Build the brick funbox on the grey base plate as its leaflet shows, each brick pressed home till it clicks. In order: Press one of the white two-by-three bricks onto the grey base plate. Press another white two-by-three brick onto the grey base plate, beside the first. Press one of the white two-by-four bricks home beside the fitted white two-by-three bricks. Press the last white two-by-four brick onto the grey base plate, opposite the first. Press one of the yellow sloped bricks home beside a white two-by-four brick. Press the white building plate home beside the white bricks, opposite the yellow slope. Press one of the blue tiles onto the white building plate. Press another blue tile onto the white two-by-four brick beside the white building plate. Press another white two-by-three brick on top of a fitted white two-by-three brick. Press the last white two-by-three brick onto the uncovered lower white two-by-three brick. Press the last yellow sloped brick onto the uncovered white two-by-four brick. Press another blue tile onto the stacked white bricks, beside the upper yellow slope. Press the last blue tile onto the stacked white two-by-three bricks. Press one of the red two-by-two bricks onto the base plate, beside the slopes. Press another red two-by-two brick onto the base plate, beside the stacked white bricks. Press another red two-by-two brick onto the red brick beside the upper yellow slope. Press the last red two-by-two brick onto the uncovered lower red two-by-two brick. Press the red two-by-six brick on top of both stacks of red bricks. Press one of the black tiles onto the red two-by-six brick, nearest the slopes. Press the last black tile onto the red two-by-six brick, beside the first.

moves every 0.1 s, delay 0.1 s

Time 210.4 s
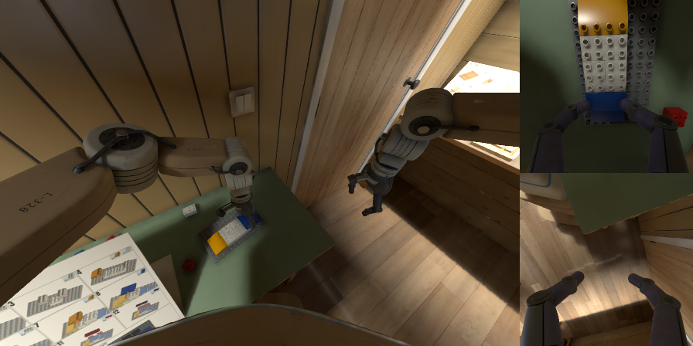C548 R575617327500600500485500599066t500458646i500541646e608526292 L482643325501600499436501577044t500528645i500468646e440548303 E500548

L499498498
hold
hold
L499498498
L499497498t500496499i500509499
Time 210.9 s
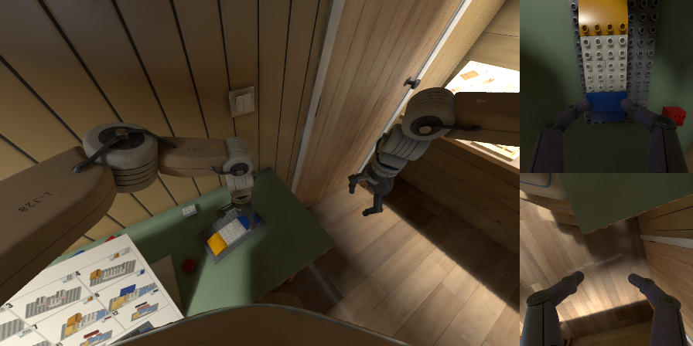C548 R575616327500600500485500599066t500458646i500541646e608526291 L482643324500600500436500577044t500529646i500469646e439548303 E500548

Lt500506500i500498500
L499496499t500513500i500490500
L499493499t500513500i500488500
L499490499i500490500
L499488499t500503500
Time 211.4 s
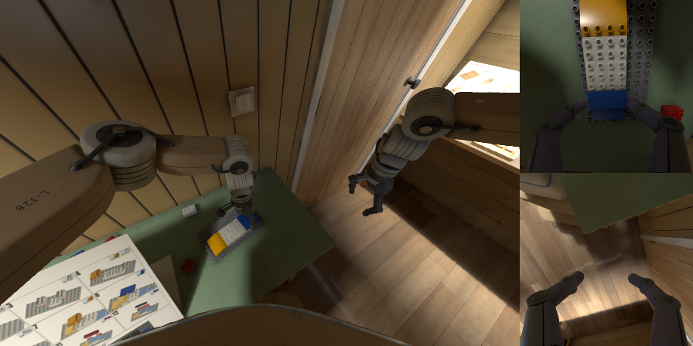C548 R575617327500600500485500599066t500458646i500541646e608526291 L482640325500600500436500577066t500542646i500459647e439546303 E500548

L497486499500499500500
L486485501500495499500
L473486505500488499500e474488504
L459491508501479499500e463488503
L449494510502470498500e451494500
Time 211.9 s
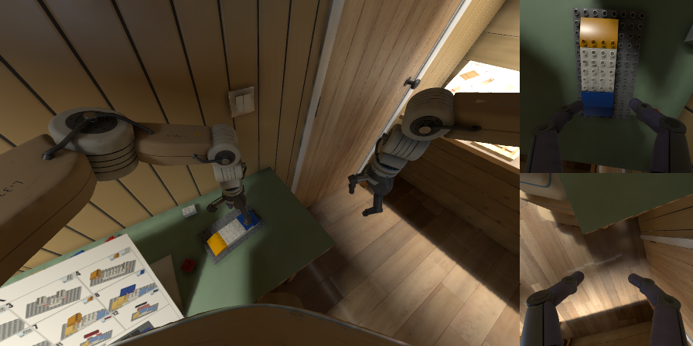C548 R575617327500600500485500599066t500458646i500541646e608526291 L471634327501600502423500564068t500542646i500458647e427541305 E500548

L444496511503463498500
L443498512504459498500
L444500511504457499500
L444502511504457500500
L448505511504461501500
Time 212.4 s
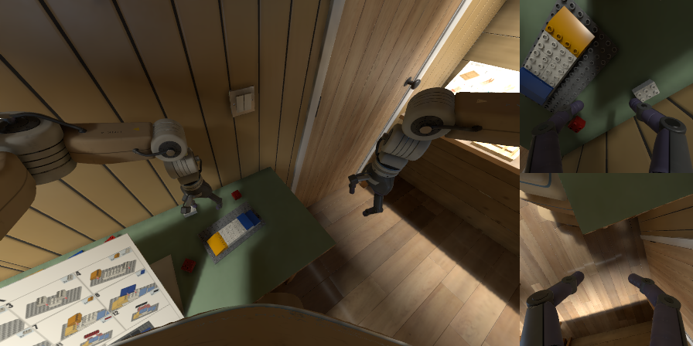C548 R575616327500600500485500599066t500458646i500541646e609526291 L442634334500600509400500494068t500542646i500458647e401543301 E500548

L453508510503466501500
L467512506502475501500
L482512503502484501500
L492507500502492501500
hold
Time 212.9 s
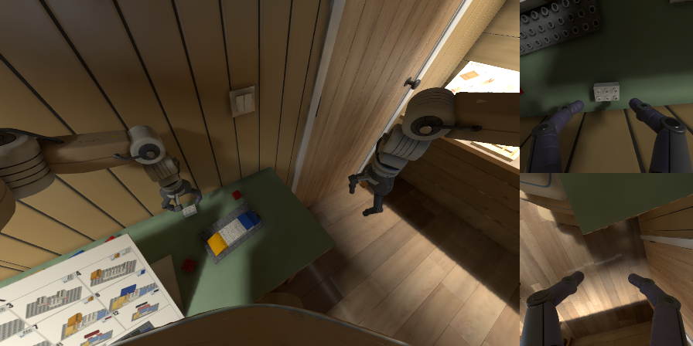C548 R575616327500600500485500599066t500458646i500541646e609526291 L426640338494599512412500453068t500542646i500458647e394547297 E500548

L500499499500500500500
hold
hold
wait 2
L501498499
L502498499
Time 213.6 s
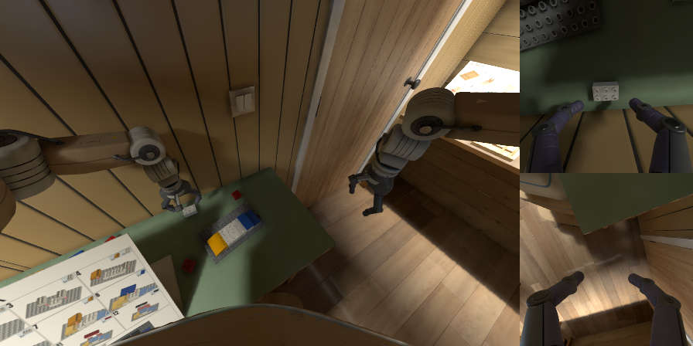C548 R575616327500600500485500599066t500458646i500541646e609526291 L426640338494599512412500453068t500542646i500458647e395547298 E500548

hold
hold
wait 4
L499506498t500495500i500505500
L499513498e503505500
L499515498t500495500i500505500
